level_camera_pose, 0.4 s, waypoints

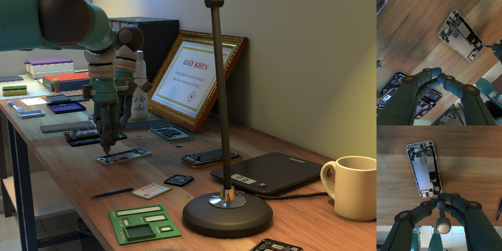R -201 326 1175, 0 100 0, 50 0 -87, 4, tips 0 -11 145, 12 10 146, -12 11 145. L -202 335 1324, -20 95 -24, -33 -29 -90, 0, tips 0 5 144, 12 -3 146, -12 -4 146. Base. Camera 391, -1 25 97, 100 2 0
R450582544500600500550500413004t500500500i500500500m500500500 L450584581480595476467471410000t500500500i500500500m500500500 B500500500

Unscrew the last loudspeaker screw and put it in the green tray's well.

R450582544500600500573500431000t500520489i500483492m500483492 Lt500499500 B501500500
